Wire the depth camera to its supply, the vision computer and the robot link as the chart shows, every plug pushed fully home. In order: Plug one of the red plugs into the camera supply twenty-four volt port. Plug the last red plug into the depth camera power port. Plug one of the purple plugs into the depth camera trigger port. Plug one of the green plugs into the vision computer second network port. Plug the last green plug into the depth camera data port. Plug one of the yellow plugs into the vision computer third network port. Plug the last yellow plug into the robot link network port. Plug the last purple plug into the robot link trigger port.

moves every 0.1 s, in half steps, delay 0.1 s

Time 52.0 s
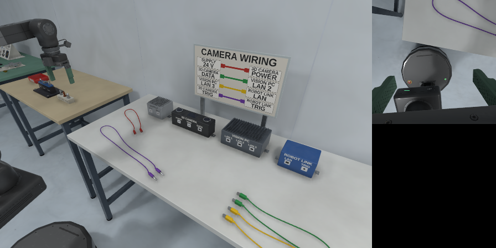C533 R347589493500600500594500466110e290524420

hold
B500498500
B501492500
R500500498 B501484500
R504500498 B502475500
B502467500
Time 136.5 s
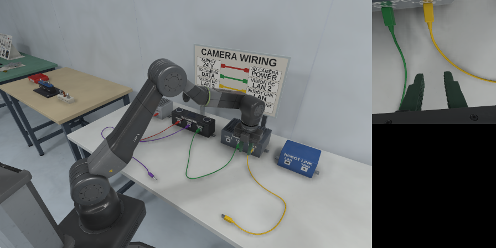C533 R559655435500600500581500441028e479555412

R490496490
hold
hold
hold
B498494500
B495482500
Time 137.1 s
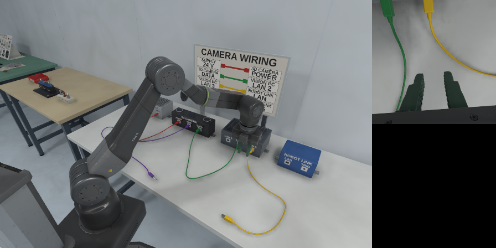C533 R559655433500600500581500441028e479554410

B491467500
B487455500
B485448500
B485446500
B486449500
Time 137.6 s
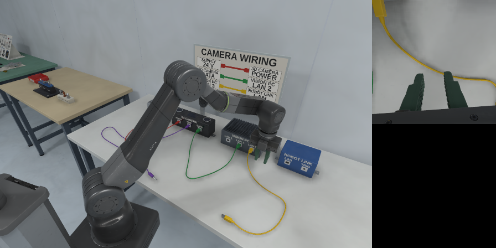C533 R579655418500600500581500441028e500554396

B487456500
B490467500
B495481500
hold
hold
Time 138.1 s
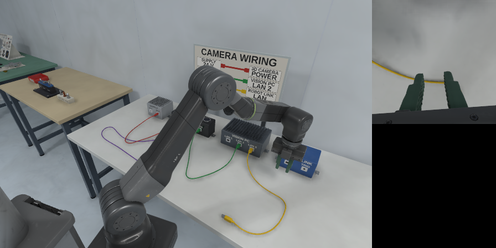C533 R592655409500600500581500441028e512554387

hold
hold
hold
hold
hold
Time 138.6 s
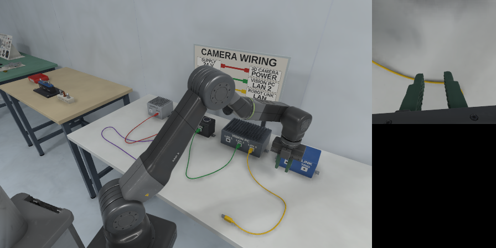C533 R592655410500600500581500441028e512554387

R482498488500496500500
R465500475502488502500
R445500465504470506500
R435500456506452510500
R429500452506438514500
R425502452504432516500
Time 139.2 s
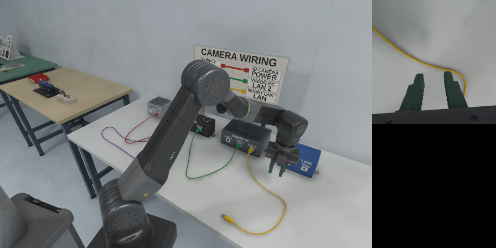C533 R579656401494600502594506466028e506547381

R425502450502432516500
R427502450500432518500
R427504448498432518500
R427506446496432516500
R429504446494430516500
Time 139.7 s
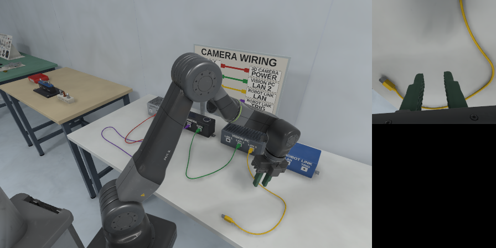C533 R560657387479598493593522529028e500542377

R431506446492432516500
R437508450490438512500
R441510454490446510500
R447512459492460506500
R453514463496474504500
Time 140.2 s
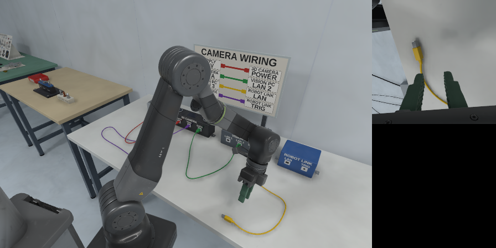C533 R543660374477593473559536572028e493538376

R465512473498488502500
R476510485
R488506494
hold
hold
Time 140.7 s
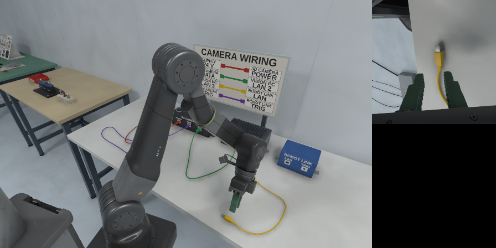C533 R536662369479593469553537576028e491537375

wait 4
R496498502
hold
hold
R498500498
R498502500500500500490
